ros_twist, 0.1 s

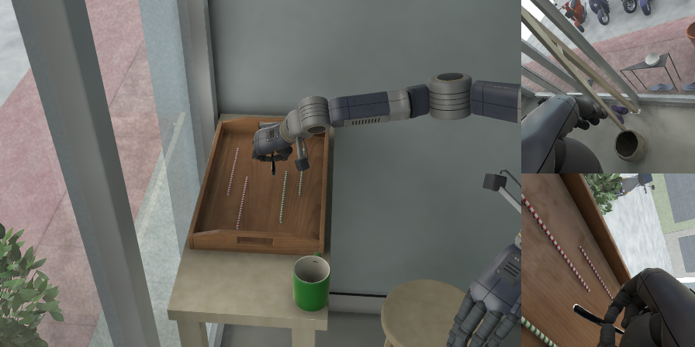R 430 -782 85, -35 -32 -88, 74 -67 -5, 0, tips 17 38 106, 19 53 107, 6 44 68, -10 41 60, -22 40 55. L 590 -56 305, 0 0 -100, -100 0 0, 96, tips 15 12 123, 21 -106 124, 4 -106 125, -13 -107 122, -28 -104 102. Camera 1183 243 1088, -44 -63 -64, -80 59 -3

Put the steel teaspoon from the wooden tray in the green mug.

right_twist: {linear: {x: 0.067, y: 0.151, z: 0.101}, angular: {x: 0.46, y: -0.37, z: -0.13}}
right_gripper: {position: 0.000}
right_thumb: {thumb_x: 0.000, thumb_y: 0.000, thumb_z: 0.000}
right_index: {index_x: 0.000, index_y: 0.000, index_z: 0.000}
right_middle: {middle_x: 0.000, middle_y: 0.000, middle_z: 0.000}
right_ring: {ring_x: 0.000, ring_y: 0.000, ring_z: 0.000}
right_little: {little_x: 0.000, little_y: 0.000, little_z: 0.000}
left_twist: {linear: {x: 0.000, y: 0.000, z: 0.000}, angular: {x: 0.00, y: 0.00, z: 0.00}}
left_gripper: {position: 0.096}
left_thumb: {thumb_x: 0.000, thumb_y: 0.000, thumb_z: 0.000}
left_index: {index_x: 0.000, index_y: 0.000, index_z: 0.000}
left_middle: {middle_x: 0.000, middle_y: 0.000, middle_z: 0.000}
left_ring: {ring_x: 0.000, ring_y: 0.000, ring_z: 0.000}
left_little: {little_x: 0.000, little_y: 0.000, little_z: 0.000}
